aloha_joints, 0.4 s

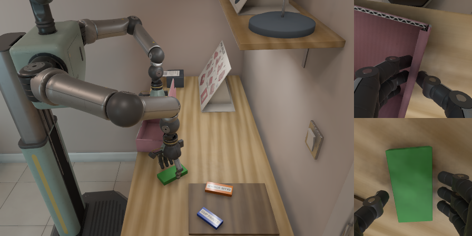R joints 93 39 -121 104 -62 -5 34, 482 -223 36, -1 -1 -100, -49 87 -1, 67, tips 0 -43 145, 23 41 147, 0 42 147, -23 41 147. L joints 82 47 -104 115 -65 -9 63, 436 167 56, -1 -17 -99, 4 98 -17, 5, tips 0 12 145, 23 -8 147, 0 -11 147, -23 -24 146. Torso joints 771. Base. Camera 471 -1100 903, 4 82 -57, 100 -7 -4
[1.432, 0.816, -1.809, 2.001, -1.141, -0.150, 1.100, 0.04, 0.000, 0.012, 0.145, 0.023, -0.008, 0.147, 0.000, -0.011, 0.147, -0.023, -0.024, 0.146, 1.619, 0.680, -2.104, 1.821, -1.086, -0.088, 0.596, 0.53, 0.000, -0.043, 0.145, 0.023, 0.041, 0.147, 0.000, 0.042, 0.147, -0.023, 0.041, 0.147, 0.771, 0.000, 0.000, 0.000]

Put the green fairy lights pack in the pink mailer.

[1.433, 0.816, -1.808, 2.002, -1.143, -0.148, 1.101, 0.00, 0.000, 0.005, 0.142, 0.023, -0.006, 0.146, 0.000, -0.002, 0.143, -0.023, -0.024, 0.146, 1.594, 0.661, -2.134, 1.790, -1.041, -0.101, 0.586, 0.53, 0.000, -0.042, 0.145, 0.023, 0.042, 0.147, 0.000, 0.042, 0.147, -0.023, 0.042, 0.147, 0.770, 0.000, 0.000, 0.000]
